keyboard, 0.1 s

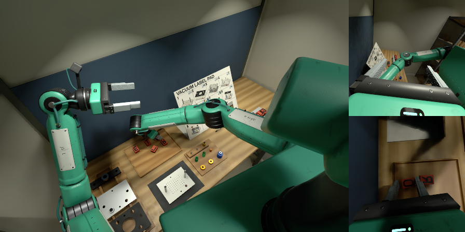R -119 814 604, 35 88 32, 68 -1 -73, 45. L -138 353 421, 94 16 30, 32 -14 -94, 110. Camera 1696, -2 73 68, 100 2 0

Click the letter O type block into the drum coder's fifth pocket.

R> r1 x25
